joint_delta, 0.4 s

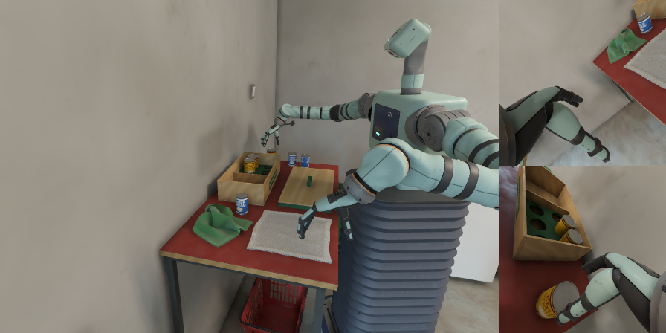R joints 9 74 0 70 119 -73 -26, 435 -585 120, 1 0 -100, 92 39 0, 80, tips 13 -7 104, 18 86 105, 4 86 106. L joints -7 79 19 109 103 -76 23, 406 471 212, 0 0 -100, -98 20 0, 81, tips 13 10 103, 18 -89 104, 3 -90 105. Torso joints 317. Base. Camera 577 1002 564, -1 -94 -34, -100 1 0

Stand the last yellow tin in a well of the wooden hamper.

R496489501490496505484499t500501500i500499500m500499500 L501500499500500500500500 B500500500
